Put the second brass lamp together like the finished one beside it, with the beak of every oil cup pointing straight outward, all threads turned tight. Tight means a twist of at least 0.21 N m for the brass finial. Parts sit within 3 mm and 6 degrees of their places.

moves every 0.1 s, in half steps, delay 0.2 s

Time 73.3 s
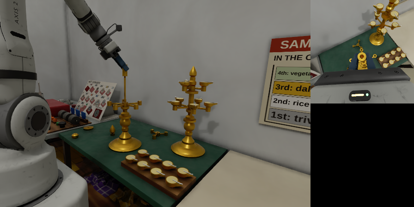C511 R469502441558577527542500409022e427428338

hold
hold
R499516498
R500536500
R500560500
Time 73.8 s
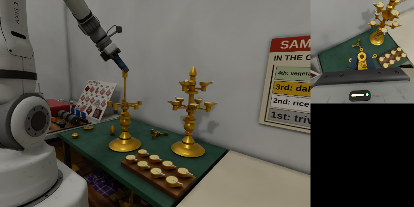C511 R469503442558577527542500409022e428428338

R500574500
R499584498
R499582498
R500568500
R500550500
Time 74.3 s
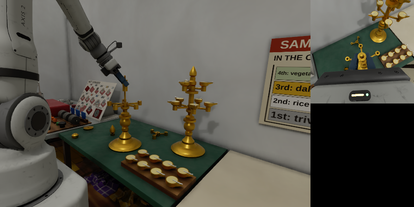C511 R469521442559576527542500409022e428429345

R499532498
R501522497
R499510498
R500504500500500500515
hold
